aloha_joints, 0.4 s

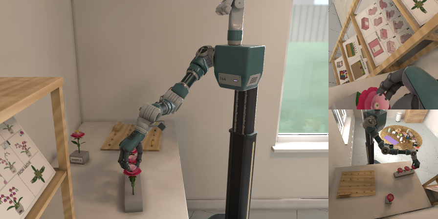R joints 50 3 -38 58 9 -68 36, 720 -8 179, 0 1 -100, 100 -5 0, 30, tips 15 24 124, 24 70 126, 6 69 125, -10 43 56, -22 42 51. Torso joints 849. Base. Camera 1376 856 727, -67 -69 -28, -72 69 0
[0.870, 0.050, -0.665, 1.020, 0.162, -1.185, 0.628, 0.31, 0.015, 0.024, 0.124, 0.024, 0.070, 0.126, 0.006, 0.069, 0.125, -0.010, 0.043, 0.056, -0.022, 0.042, 0.051, 0.849, 0.000, 0.000, 0.000]

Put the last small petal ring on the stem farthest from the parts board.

[0.869, 0.050, -0.666, 1.022, 0.162, -1.186, 0.628, 0.38, 0.015, 0.021, 0.124, 0.024, 0.073, 0.126, 0.006, 0.073, 0.125, -0.011, 0.042, 0.056, -0.022, 0.042, 0.051, 0.849, 0.000, 0.000, 0.000]
